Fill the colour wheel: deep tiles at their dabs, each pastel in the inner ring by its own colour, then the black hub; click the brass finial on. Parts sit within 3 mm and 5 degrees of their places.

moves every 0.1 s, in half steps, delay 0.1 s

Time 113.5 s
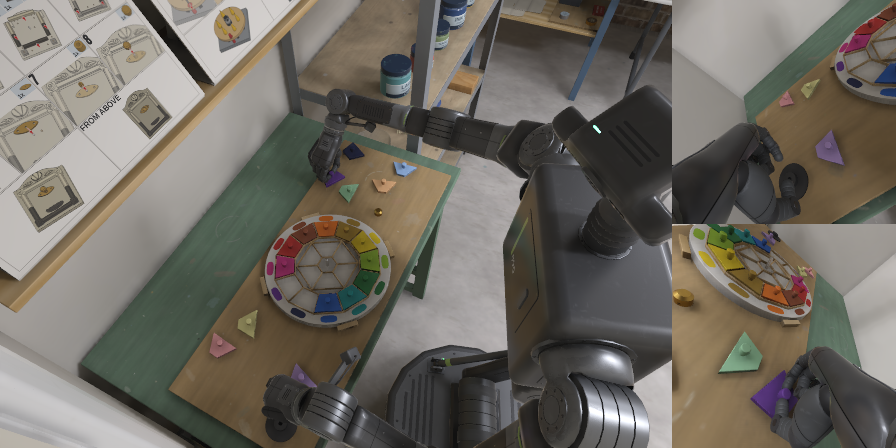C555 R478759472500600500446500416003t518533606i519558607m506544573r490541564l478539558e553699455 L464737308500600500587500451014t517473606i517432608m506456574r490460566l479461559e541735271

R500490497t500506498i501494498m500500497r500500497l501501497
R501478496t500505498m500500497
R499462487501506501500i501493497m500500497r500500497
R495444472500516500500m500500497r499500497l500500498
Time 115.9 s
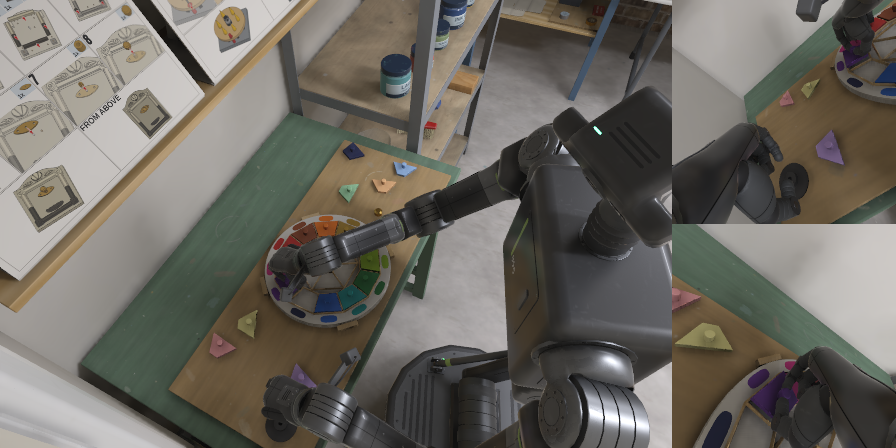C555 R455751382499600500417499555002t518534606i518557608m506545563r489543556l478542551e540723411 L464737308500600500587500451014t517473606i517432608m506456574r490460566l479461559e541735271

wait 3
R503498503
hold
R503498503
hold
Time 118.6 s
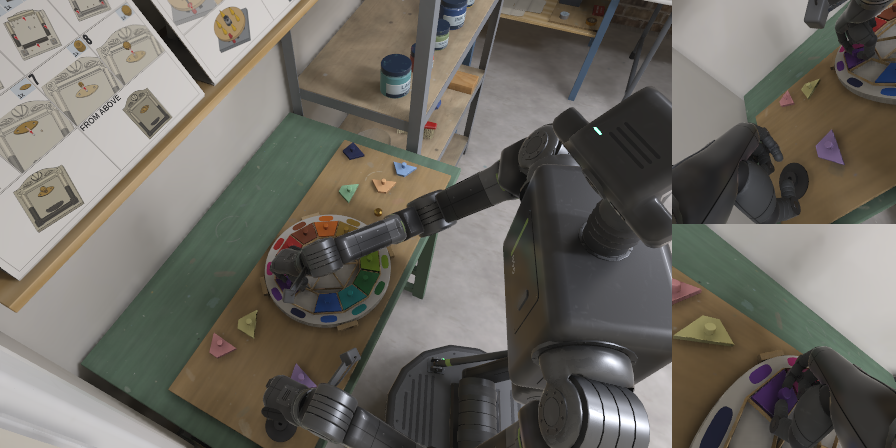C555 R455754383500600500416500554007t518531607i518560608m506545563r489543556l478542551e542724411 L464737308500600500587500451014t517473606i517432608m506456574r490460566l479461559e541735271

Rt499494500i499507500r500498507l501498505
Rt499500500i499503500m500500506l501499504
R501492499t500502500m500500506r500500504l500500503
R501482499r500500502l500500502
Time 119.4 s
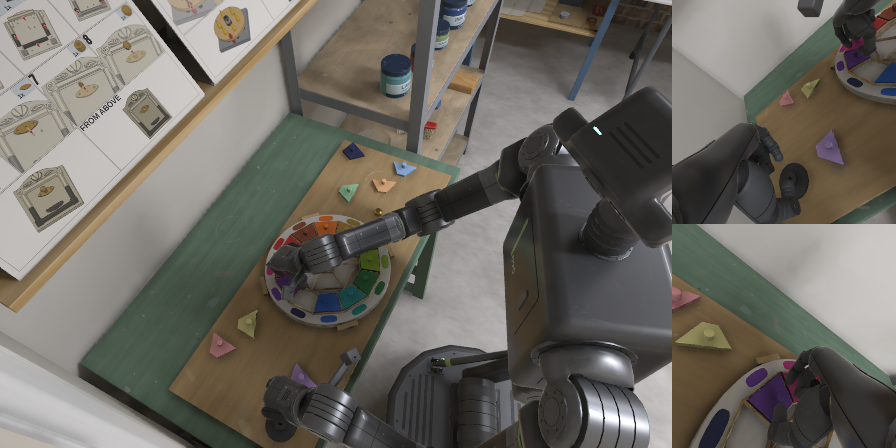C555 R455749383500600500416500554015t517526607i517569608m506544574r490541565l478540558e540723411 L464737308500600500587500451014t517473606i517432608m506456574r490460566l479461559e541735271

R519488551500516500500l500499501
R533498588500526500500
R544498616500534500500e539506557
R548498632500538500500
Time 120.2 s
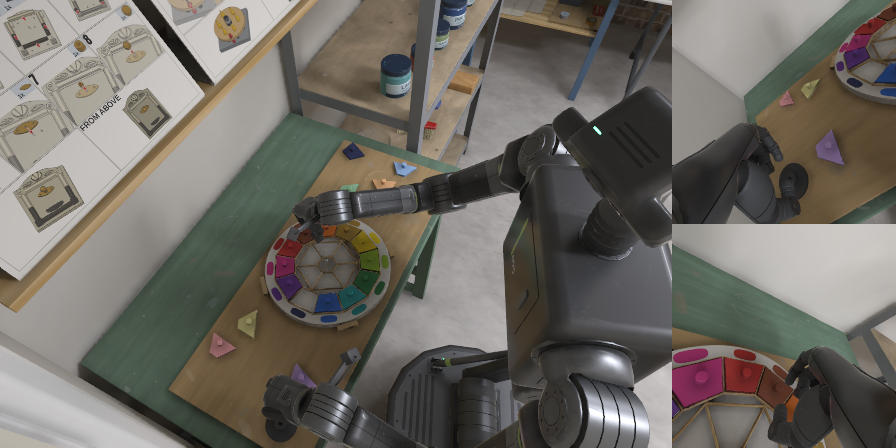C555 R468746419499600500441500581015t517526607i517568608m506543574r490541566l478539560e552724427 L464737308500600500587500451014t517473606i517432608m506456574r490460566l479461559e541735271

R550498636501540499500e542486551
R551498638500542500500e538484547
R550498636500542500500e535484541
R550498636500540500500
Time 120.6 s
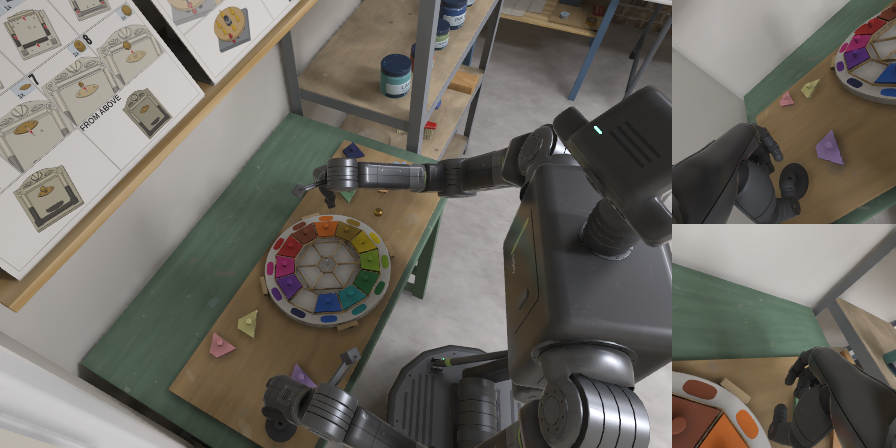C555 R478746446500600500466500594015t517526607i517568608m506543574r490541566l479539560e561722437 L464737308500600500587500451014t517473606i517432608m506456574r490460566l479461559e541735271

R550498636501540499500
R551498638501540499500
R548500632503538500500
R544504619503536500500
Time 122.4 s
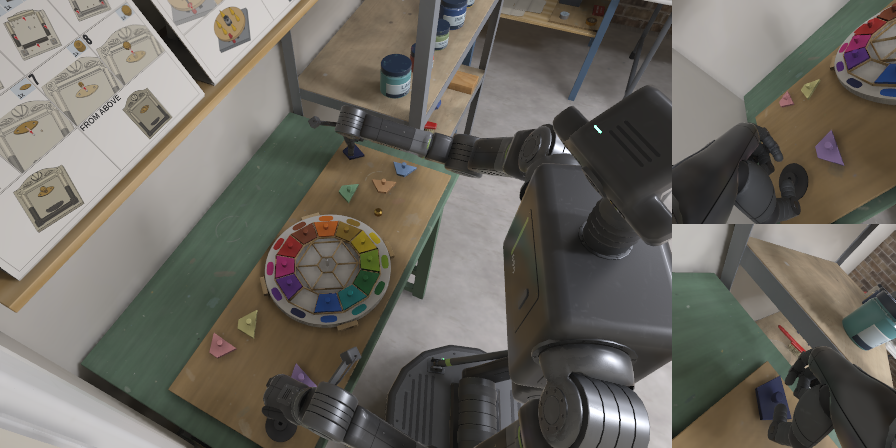C555 R496753496499600500516500599015t517526607i517568608m506543574r490541566l479539560e567716448 L464737308500600500587500451014t517473606i517432608m506456574r490460566l479461559e541735271

R500498497
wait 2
R501502499
R501510499
R501518499
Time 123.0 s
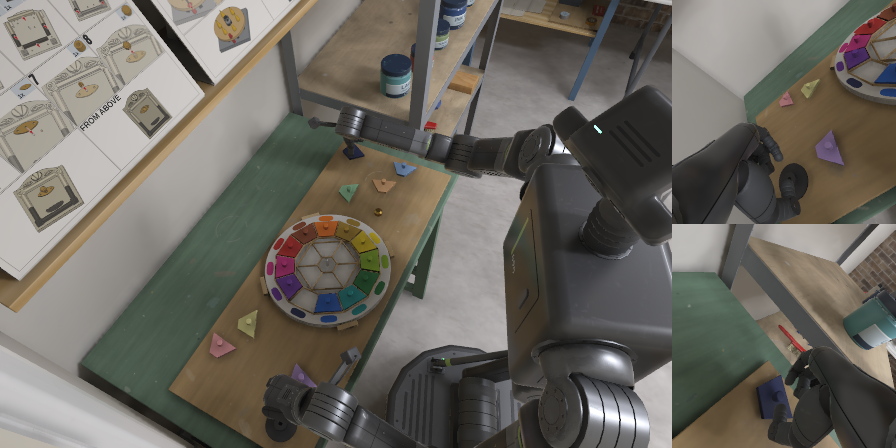C555 R495754496500600500516500599015t517526607i517568608m506543574r490541566l479539560e567716447 L464737308500600500587500451014t517473606i517432608m506456574r490460566l479461559e541735271

R501522499
R503518497
R503512497
R501504499
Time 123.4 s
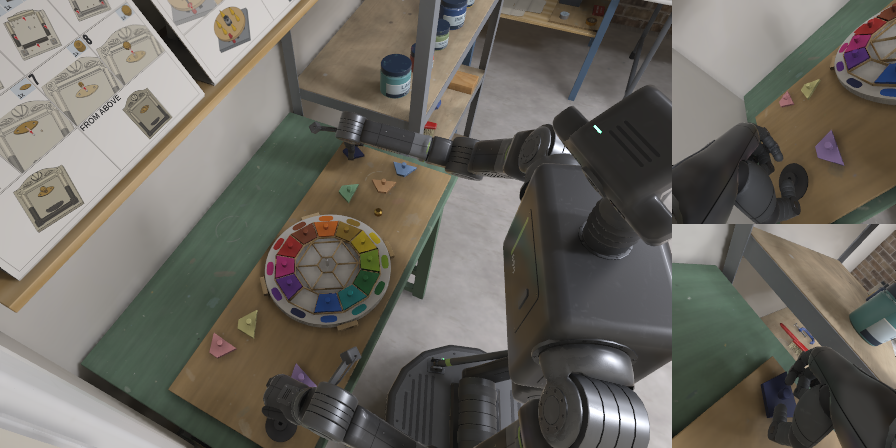C555 R496758496500600500516500599015t517526607i517568608m506543574r490541566l479539560e567717446 L464737308500600500587500451014t517473606i517432608m506456574r490460566l479461559e541735271

hold
hold
Rt500502500i500498500
Rt501505500i501495500
hold
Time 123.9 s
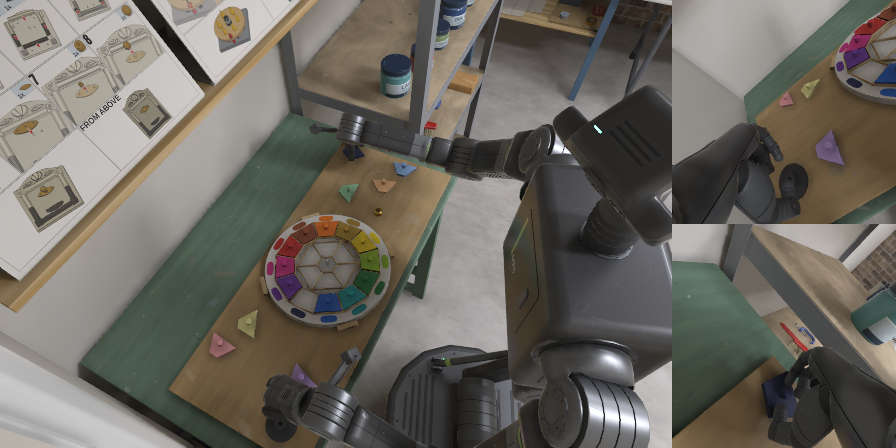C555 R496759496500600500516500599013t517527607i517567608m506543574r490541566l479539560e567717446 L464737308500600500587500451014t517473606i517432608m506456574r490460566l479461559e541735271

Ri500495500
Ri500495500
Rt500501500i501495500
Rt500502500i501495500
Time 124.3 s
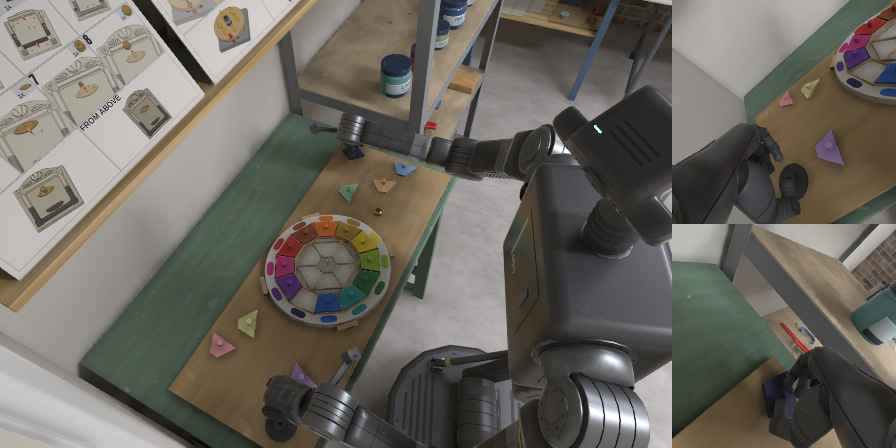C555 R496758496500600500516500599006t518531607i518561608m506543574r490541566l479539560e567717446 L464737308500600500587500451014t517473606i517432608m506456574r490460566l479461559e541735271

Rt500503500i501495500
Rt500501500i500499500
Rt500501498i500498498
Rt500504497i500496497m500500497r500500497l500500498
R500498497t500506496i501494496
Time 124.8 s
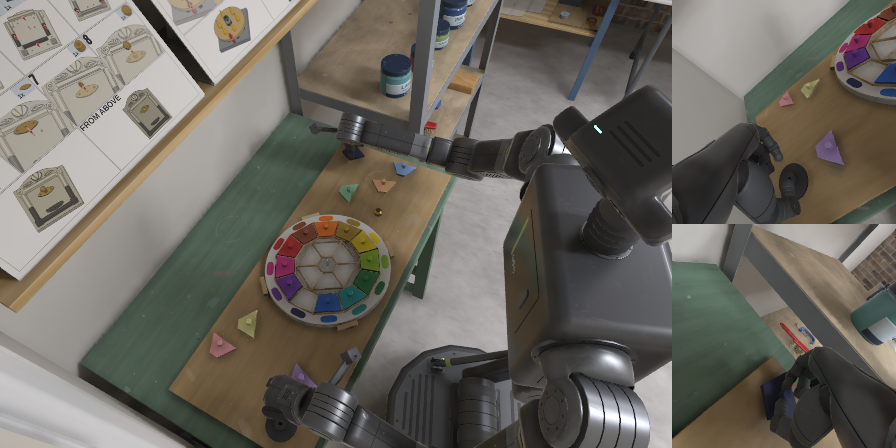C555 R496758496499600500516500599004t518532607i519558609m506544574r490541566l479539560e567717446 L464737308500600500587500451014t517473606i517432608m506456574r490460566l479461559e541735271

Ri501495497m500500497r500500497l501500497
R500488497t500505498i501493497m500500497r500500497l501501497
R501474496m500500497
R499454487500492500500m500500497r500500497l500500498
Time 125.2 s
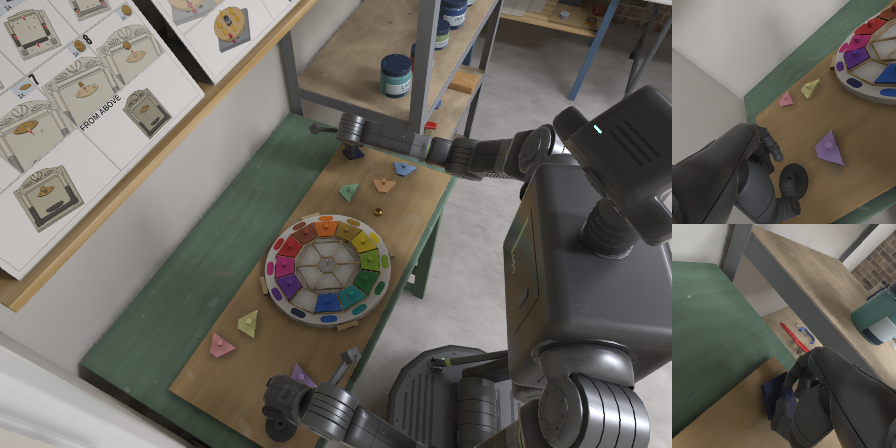C555 R496758496500600500516500599002t518534605i518558607m506544570r490541562l479539556e567717446 L464737308500600500587500451014t517473606i517432608m506456574r490460566l479461559e541735271

R495438474500480500500m500500497r500501497l500500498
R489436449501458499500
R482442422501436499500m500500497r500501497l500501498
R478464404499420499500e551494517
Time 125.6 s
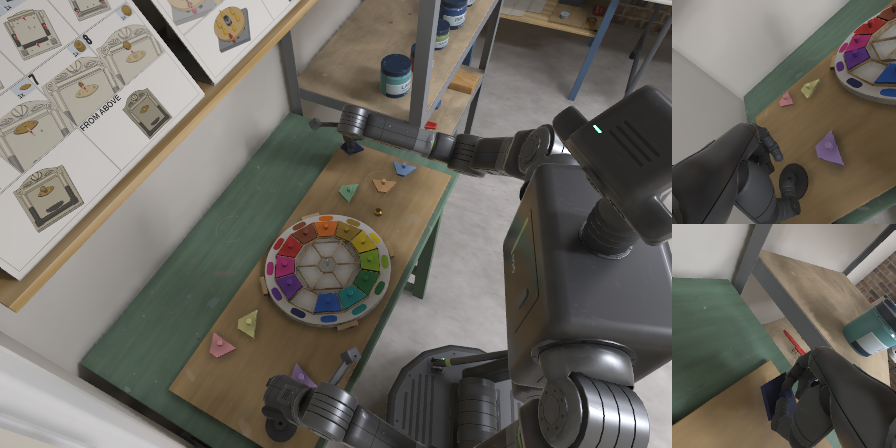C555 R494748491500600500502500600002t518534606i518557608m507544567r490541559l479540554e570716448 L464737308500600500587500451014t517473606i517432608m506456574r490460566l479461559e541735271

R475482398499414499500e551492517
R474496397500412500500m500501498r500501498l500501498e547492516
R474500394499412501500
R475500395497412500500
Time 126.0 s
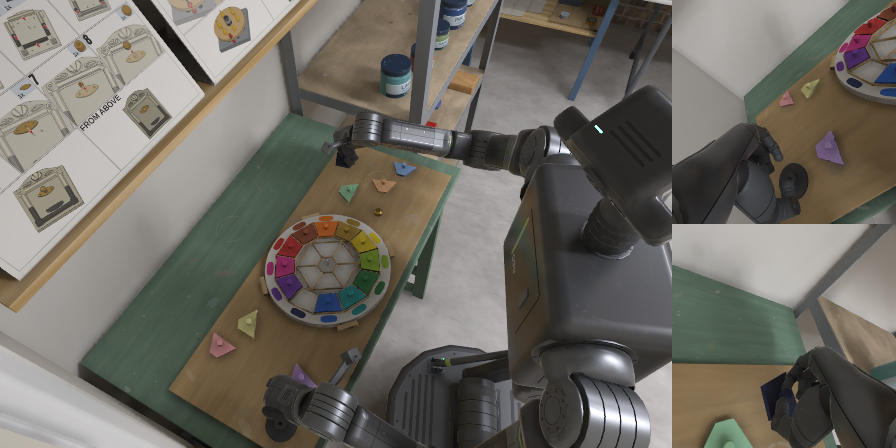C555 R490743472500600501448499586002t518534606i518557608m507544564r490542557l478541552e579715451 L464737308500600500587500451014t517473606i517432608m506456574r490460566l479461559e541735271

R474498397497412500500
R474498397499412501500
R474498397499412501500
R473498395499412501500
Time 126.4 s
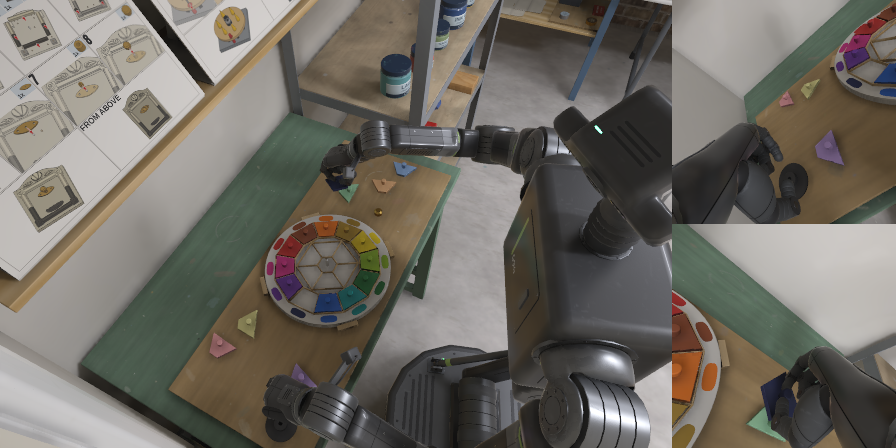C555 R485744452501600501409500542002t518534606i518557608m507545563r490542556l478542551e583712454 L464737308500600500587500451014t517473606i517432608m506456574r490460566l479461559e541735271

R471498397499412501500
R473498395499412501500
R473498395497412500500
R474498397497412500500
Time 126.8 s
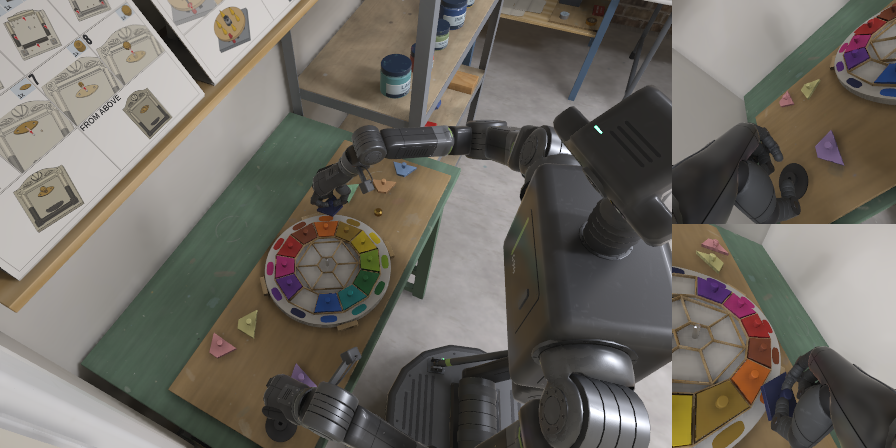C555 R480744432500600501402500483002t518534606i518557608m507545563r490542556l478542551e577710456 L464737308500600500587500451014t517473606i517432608m506456574r490460566l479461559e541735271

R473498398499412501500
R471498397499412501500
R473498395500412500500
R474496397500414500500
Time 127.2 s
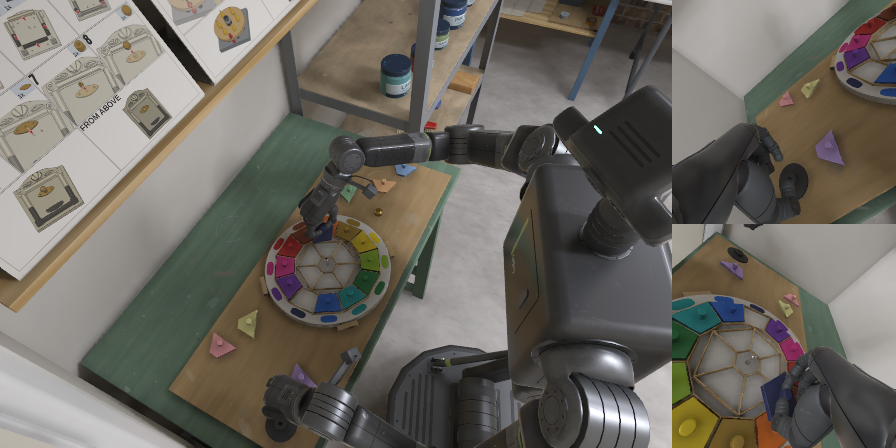C555 R474744411500600501429500429002t518534606i518557608m507545563r490542556l478542551e562710451 L464737308500600500587500451014t517473606i517432608m506456574r490460566l479461559e541735271

R475496395500414500500
R474496397497414500500
R474498397499414499500
R477504405500420500500
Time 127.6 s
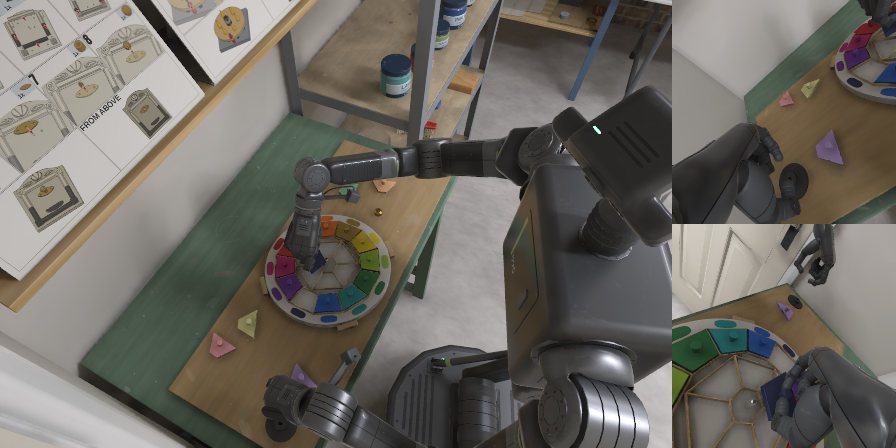C555 R470744393500600501473501404002t518534606i518557608m507545563r490542556l478542551e542708439 L464737308500600500587500451014t517473606i517432608m506456574r490460566l479461559e541735271

R481510415501428501500
R486520438499446501500
R493528459499464501500
R499530482500482500500
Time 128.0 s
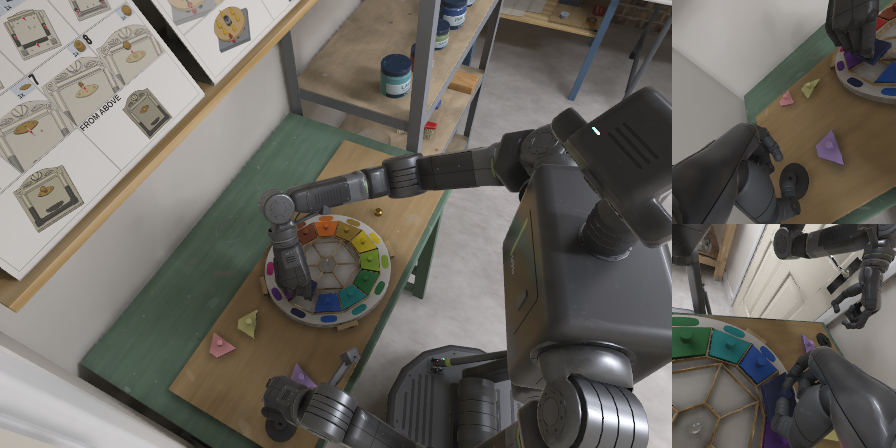C555 R465746375500600500526500403002t518534606i518557608m507545563r490542556l478542551e525703422 L464737308500600500587500451014t517473606i517432608m506456574r490460566l479461559e541735271

R500524494
R500512500
hold
R503500500
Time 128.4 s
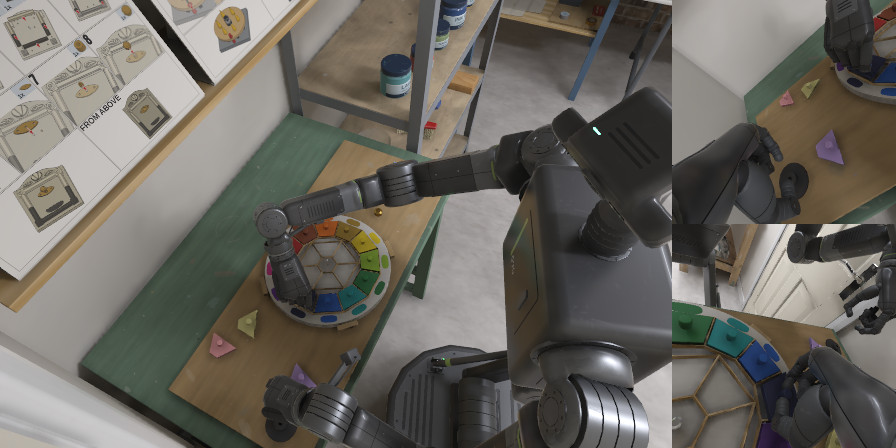C555 R464751372501600500537500407002t518534606i518557608m507545563r490542556l478542551e523703418 L464737308500600500587500451014t517473606i517432608m506456574r490460566l479461559e541735271

hold
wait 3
R503498503
hold
R503498503
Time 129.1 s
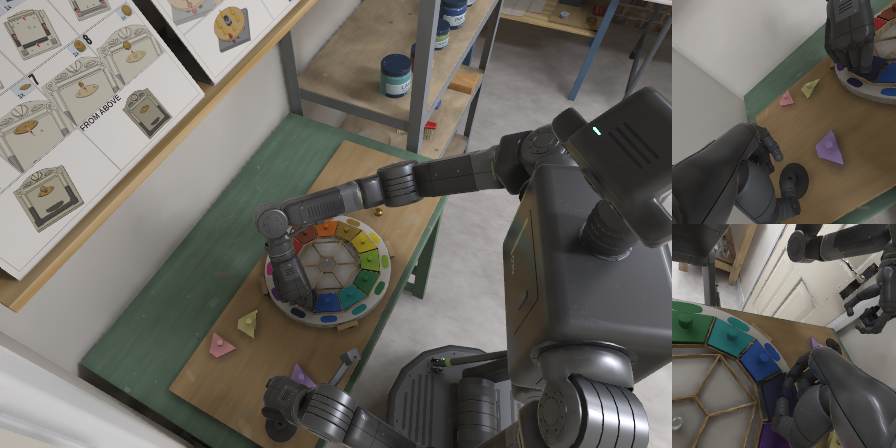C555 R464752372500600500537500407002t518534606i518557608m507545563r490542556l478542551e523703418 L464737308500600500587500451014t517473606i517432608m506456574r490460566l479461559e541735271

hold
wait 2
R504498499500504500500
R507498499500506500500
R506500500500506500500
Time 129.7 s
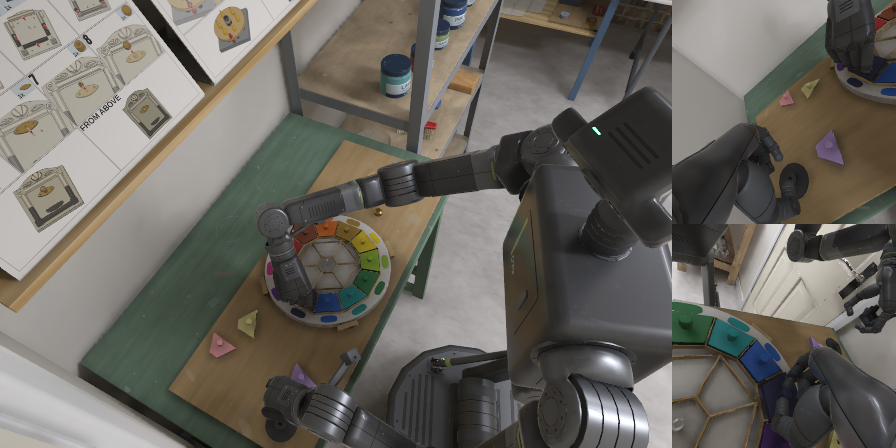C555 R464752372500600500536500407002t518534606i518557608m507545563r490542556l478542551e524704418 L464737308500600500587500451014t517473606i517432608m506456574r490460566l479461559e541735271

R503502500
R501506499
R501510499
R501510499
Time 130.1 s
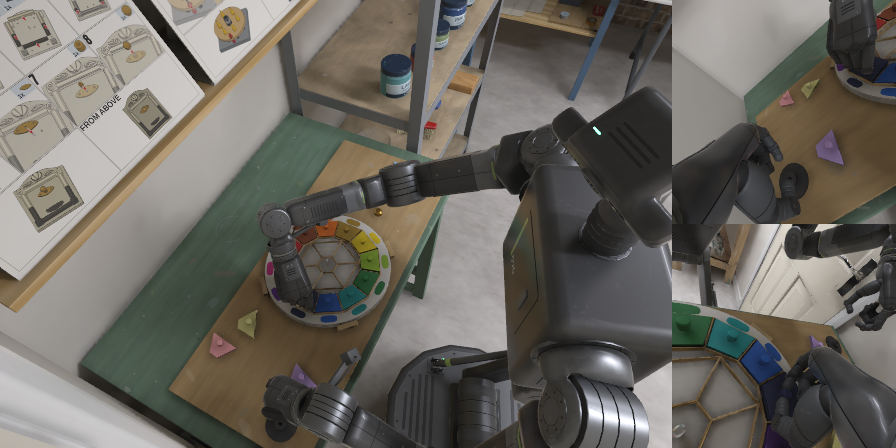C555 R465753372501600500534500406002t518534606i518557608m507545563r490542556l478542551e525705419 L464737308500600500587500451014t517473606i517432608m506456574r490460566l479461559e541735271

R503506500
R503502500
hold
hold
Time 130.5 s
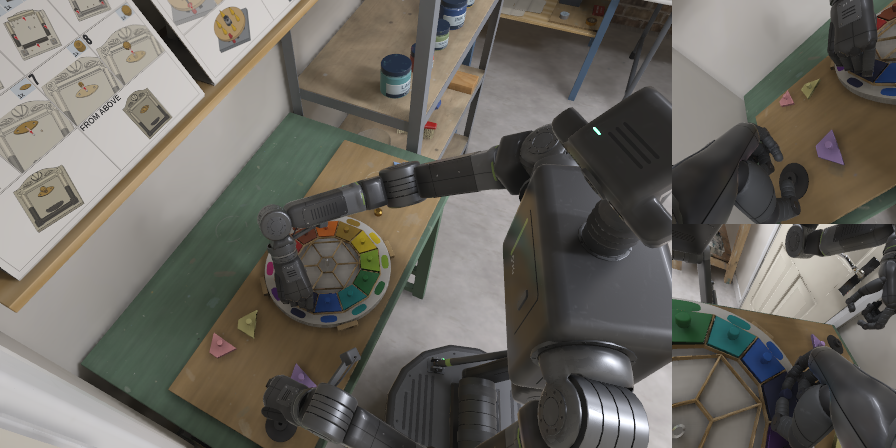C555 R465754372501600500534500406003t518533606i519558608m507545563r490542556l478542551e525705418 L464737308500600500587500451014t517473606i517432608m506456574r490460566l479461559e541735271

Rt501502499i501497498
Rt500500501i500499500
Rt500499500i500501500
Rt500498500i500501500
Rt500497501i500502500
Rt500497501i500503500
Rt499493500i498509500m500499504r500500503l500499503
Rt499493499i499508500m500498507r500499503
Ri499505500m500498507r500498507l501498506
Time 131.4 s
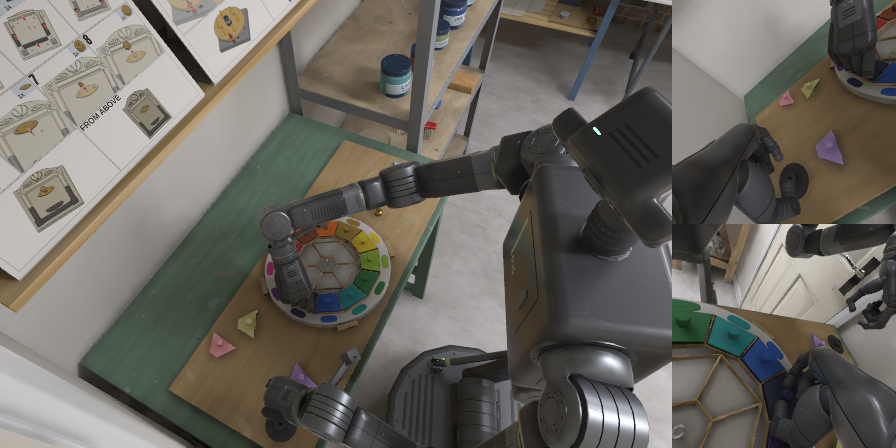C555 R465754372501600500534500406010t518529607i518562608m507544564r490542556l478541551e525705418 L464737308500600500587500451014t517473606i517432608m506456574r490460566l479461559e541735271

Rt500500499m500500506r500500504l501499503
R501490501t500502500m500501504r500500504
R501480501m500501503r500500502l500500502
R501464501r500500502
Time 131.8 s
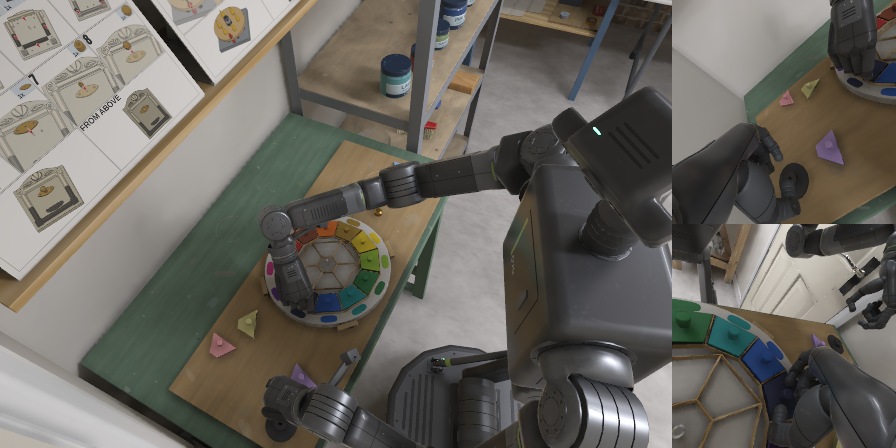C555 R465754372501600500534500406015t517525606i517567608m507543572r490541562l479540556e525705418 L464737308500600500587500451014t517473606i517432608m506456574r490460566l479461559e541735271

R503454500r500500502
R506458506500506503500m500500501l500500502
R513474518500516500500
R527492541500536500500r500499501
